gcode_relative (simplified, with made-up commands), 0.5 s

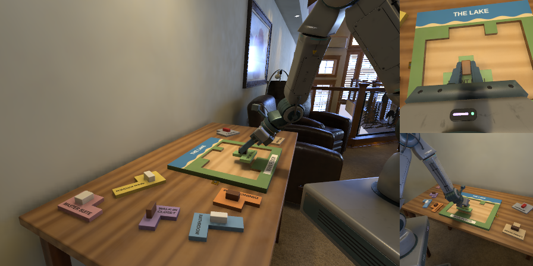R 449 275 66, 41 54 -74, 79 -61 -1, 19. Camera -272 588 347, 94 -18 -27, -19 -98 1

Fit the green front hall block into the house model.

G91 G1 X1.4 Y-0.4 Z-3.9 A-0.1 B-0.2 C0.0 S0.0
